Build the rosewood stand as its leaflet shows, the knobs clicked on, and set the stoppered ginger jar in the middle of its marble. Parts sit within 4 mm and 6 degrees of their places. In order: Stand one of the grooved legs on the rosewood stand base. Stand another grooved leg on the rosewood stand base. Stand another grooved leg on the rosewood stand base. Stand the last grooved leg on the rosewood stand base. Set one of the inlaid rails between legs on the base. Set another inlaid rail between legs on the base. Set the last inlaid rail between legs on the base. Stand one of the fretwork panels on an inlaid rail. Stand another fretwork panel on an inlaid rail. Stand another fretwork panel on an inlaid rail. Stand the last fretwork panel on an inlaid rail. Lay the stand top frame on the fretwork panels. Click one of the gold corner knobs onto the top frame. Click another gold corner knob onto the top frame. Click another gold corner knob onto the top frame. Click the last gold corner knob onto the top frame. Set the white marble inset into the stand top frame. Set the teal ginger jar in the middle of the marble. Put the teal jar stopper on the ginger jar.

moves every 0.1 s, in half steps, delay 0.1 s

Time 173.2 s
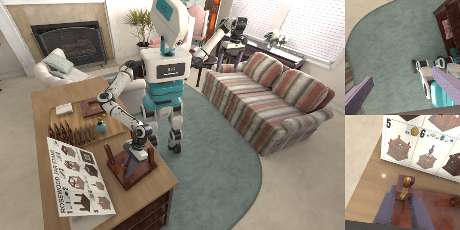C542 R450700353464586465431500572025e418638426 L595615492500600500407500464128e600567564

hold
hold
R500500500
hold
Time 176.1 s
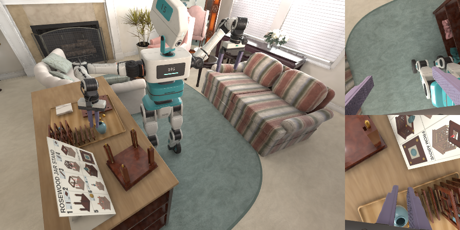C542 R394678416488599488401486490019e364622488 L595615492500600500407500464128e600567564

R436540572511470494500
R437540573511470494500
R436542572511470494500e510500571
R440550567511472494500e511504560
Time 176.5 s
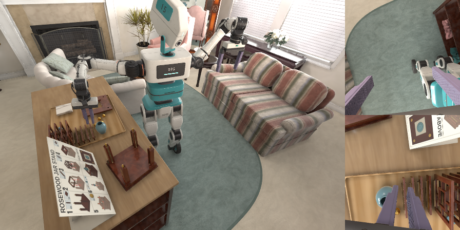C542 R380688432495600494406493467019e364621508 L595615492500600500407500464128e600567564

R449560558508476494500e511502546
R466572538504484495500e506506524
R484582517502492499500e500510504
R496578505e496508488
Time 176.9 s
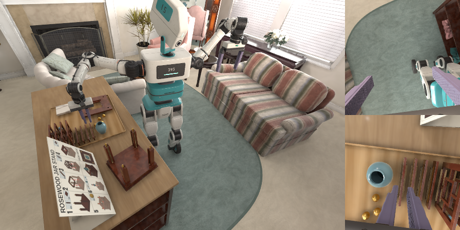C542 R369701444500600499413500451019e366622519 L595615492500600500407500464128e600567564

R500562500e496510484
R500534500e498506492
R498510501
R500500500
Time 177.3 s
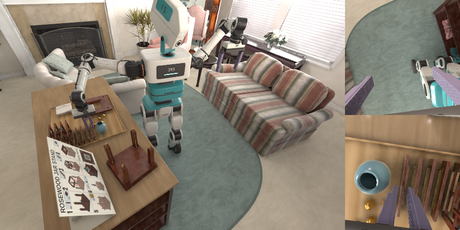C542 R368715445500600500414500450019e365624516 L595615492500600500407500464128e600568564

hold
R500502500
R500518500
R500534500
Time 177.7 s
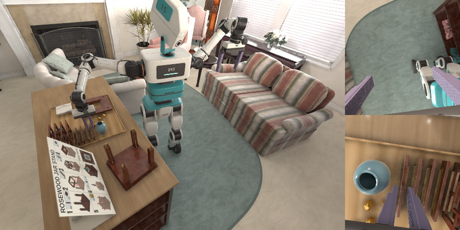C542 R368715445500600499413499450019e365624516 L595615492500600500407500464128e600568564

R502538499
R500534500
R500520500
R500506500500500500500
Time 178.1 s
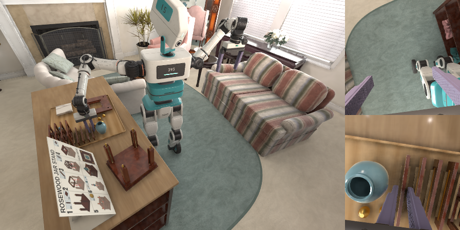C542 R368723445500600500413500450019e365625514 L595615492500600500407500464128e600568564

R500502500
R500500500500500500481
hold
hold
hold
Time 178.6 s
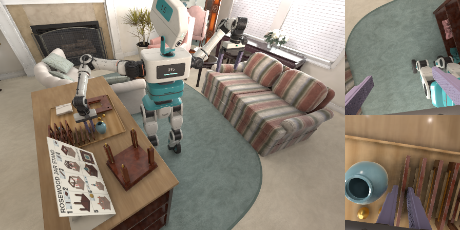C542 R368723445500600500414500450019e365625513 L595615492500600500407500464128e600568564

hold
hold
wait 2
R500464500
R502424499e506490524
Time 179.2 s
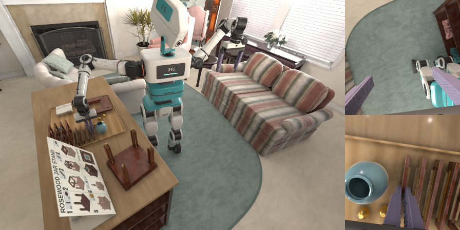C542 R369723445500600500414500450006e365625513 L595615492500600500407500464128e600568564

R507404496502496499500e506494520
R515402490502488499500e503492510
R535416475500472500500
R556434460500458500500
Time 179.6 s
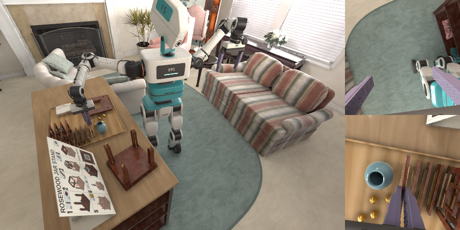C542 R371702443500600499417499444006e366623518 L595615492500600500407500464128e600568564

R567450452502448499500
R572460451502446499500
R572464451500446500500
R572464451500446500500
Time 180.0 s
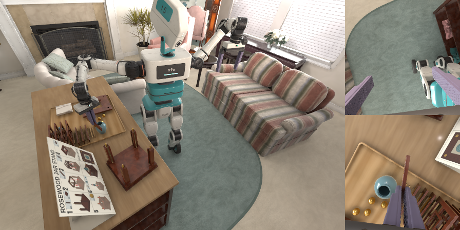C542 R384692434500600500440500420006e364622506 L595615492500600500407500464128e600568564

R571464450499446498500
R571464450499446498500
R571464450500446500500
R571464450500446500500
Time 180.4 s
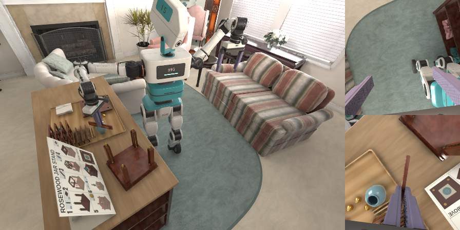C542 R402683422500600500484500401006e364623489 L595615492500600500407500464128e600568564

R572464451499446498500
R572464451499446498500
R572462451500446500500e536500414
R569464451500446500500e543496417
